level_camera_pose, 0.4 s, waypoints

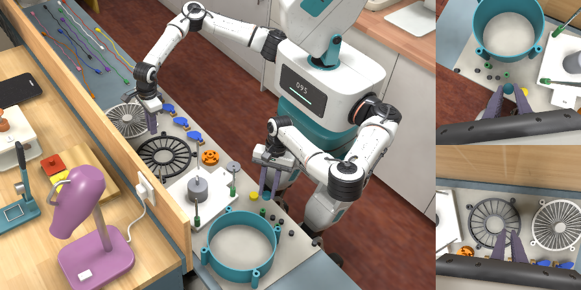R -235 1155 1184, 0 100 0, -54 0 84, 14. L 171 1181 912, -8 97 -22, -94 0 34, 29. Base. Camera 1272, 0 72 69, 100 -1 0
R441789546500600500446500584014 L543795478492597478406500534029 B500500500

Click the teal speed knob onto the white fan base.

L531789489487598482419500559000
